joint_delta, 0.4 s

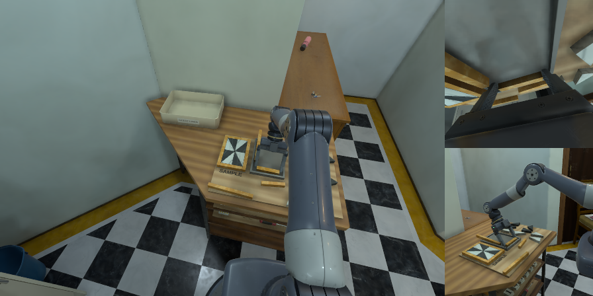R joints -4 75 44 5 96 -171, 558 52 36, -57 6 -82, -11 -99 0, 97. Torso joints 528. Base. Camera 19 167 750, 65 11 -76, 16 -99 0

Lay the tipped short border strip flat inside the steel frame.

R500490503500507501488 B500500500
